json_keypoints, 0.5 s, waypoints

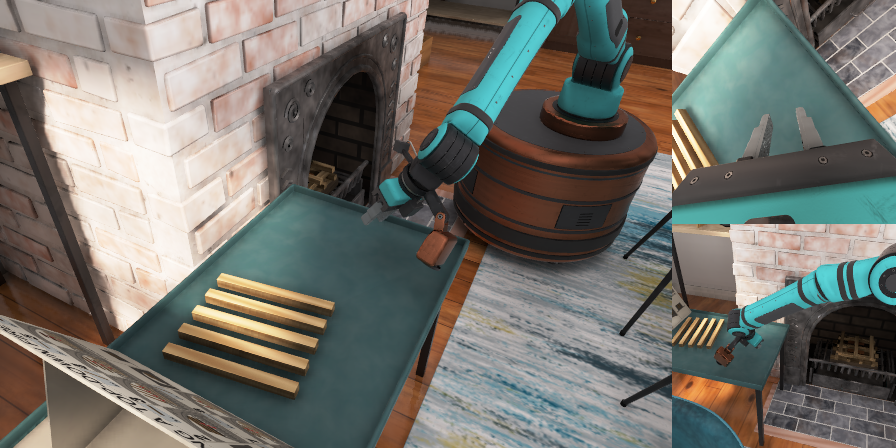R -69 -980 519, -55 -11 -83, 16 96 -24, 34. Base. Camera 375 -1649 1100, -51 62 -60, 76 65 3
{"arm": {"points": [-3.3, -967.2, 618.5, -73.8, -1006.0, 525.6, -64.9, -954.4, 512.9]}, "base": [0.0, 0.0, 0.000]}

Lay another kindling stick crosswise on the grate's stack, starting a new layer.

{"arm": {"points": [66.8, -1110.5, 622.4, 30.0, -1154.2, 513.5, 9.5, -1104.5, 513.8]}, "base": [-0.2, 0.0, 0.000]}
